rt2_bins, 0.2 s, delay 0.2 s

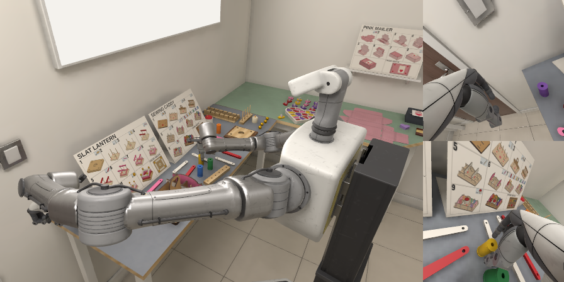R 678 -203 861, -1 0 -100, 74 -68 -1, 28, tips 14 21 135, 16 82 136, 7 47 80, -11 43 71. L 703 548 972, 0 0 -100, -90 -43 0, 6, tips 17 -34 123, 18 -67 124, 7 -47 80, -11 -43 71. Base. Camera -120 757 1720, 52 -68 -52, -79 -61 2

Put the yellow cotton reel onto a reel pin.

0 128 128 128 128 128 128 210 129 134 128 128 123 128 128 128 128 128 128 128 128 128 128 128 128 128 240 128 128 128 128 128 128 128 128 128 128 128 128 128 128 128
